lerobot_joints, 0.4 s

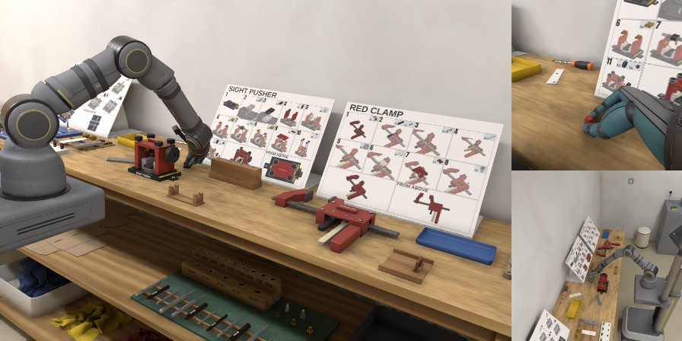R joints 21 50 10 91 80 35 -71, 599 26 12, 0 64 -77, 100 0 0, 7, tips 13 24 105, 14 51 107, 5 37 63. Torso joints 560. Base. Camera -444 -924 422, 80 53 -28, 57 -82 7
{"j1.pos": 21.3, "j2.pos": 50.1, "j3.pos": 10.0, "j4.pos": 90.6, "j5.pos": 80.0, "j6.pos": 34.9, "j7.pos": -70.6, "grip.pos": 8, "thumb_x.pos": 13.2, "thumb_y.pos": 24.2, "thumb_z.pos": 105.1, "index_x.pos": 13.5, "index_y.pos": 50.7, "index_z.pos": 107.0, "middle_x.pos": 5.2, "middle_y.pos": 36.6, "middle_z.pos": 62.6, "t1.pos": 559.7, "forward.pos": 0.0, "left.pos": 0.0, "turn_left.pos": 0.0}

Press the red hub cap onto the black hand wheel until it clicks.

{"j1.pos": 20.9, "j2.pos": 48.2, "j3.pos": 9.4, "j4.pos": 91.3, "j5.pos": 78.5, "j6.pos": 35.3, "j7.pos": -69.2, "grip.pos": 0, "thumb_x.pos": 14.4, "thumb_y.pos": 38.4, "thumb_z.pos": 100.6, "index_x.pos": 15.5, "index_y.pos": 36.7, "index_z.pos": 100.7, "middle_x.pos": 5.2, "middle_y.pos": 36.7, "middle_z.pos": 57.5, "t1.pos": 559.7, "forward.pos": 0.0, "left.pos": 0.0, "turn_left.pos": 0.0}
